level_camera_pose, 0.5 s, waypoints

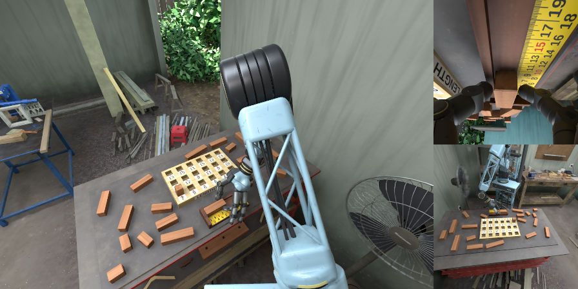R 28 762 492, -52 79 -32, 53 0 -85, 36, tips 0 -31 175, 30 102 173, 0 29 178, -30 102 173. Base. Camera 822, 0 65 76, 100 0 0
R507691373448579468553500415036t500500500i500500500m500500500r500500500 B500500500

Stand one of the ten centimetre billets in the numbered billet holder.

R508691374440572464552500415037t500499500i500522485r500521485 B500500499
